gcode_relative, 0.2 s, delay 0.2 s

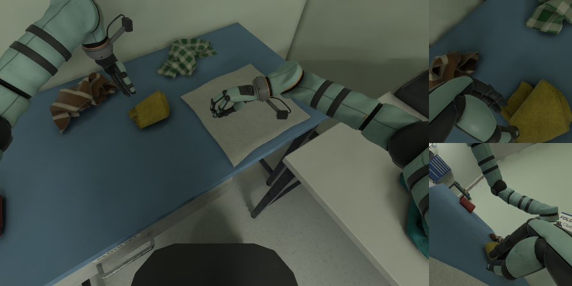R 518 -10 866, -11 60 -79, -13 78 61, 3, tips 13 31 104, 17 46 106, 3 48 105. L 585 239 887, -44 -47 -76, -52 -55 65, 31, tips 13 -18 104, 18 -61 106, 3 -61 105. Base. Head 0 48. Camera 170 0 1292, 51 0 -86, 0 -100 0

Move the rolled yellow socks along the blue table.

T1 G91 G1 X0.0 Y0.0 Z0.0 A0.0 B0.0 C0.0 S3.7
T2 G91 G1 X-1.1 Y-2.1 Z1.0 A1.2 B-1.1 C-0.3 S52.1
T2 M100 (thumb) 0.0 10.8 0.0
T2 M100 (index) 0.0 -10.6 0.0
T2 M100 (middle) 0.0 -10.5 0.0
